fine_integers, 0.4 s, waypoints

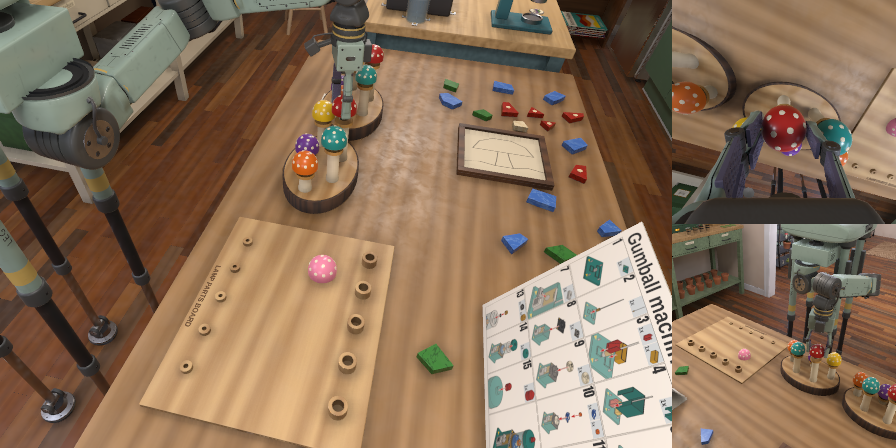R 666 284 185, 0 0 -100, 28 -96 0, 54. Base. Camera 759 -581 689, -7 70 -71, 99 15 5
66601,28441,18536,31073,4429,13,5374,0,0,0

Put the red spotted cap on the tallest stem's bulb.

66656,28426,17469,31070,4433,21,4828,6,0,0
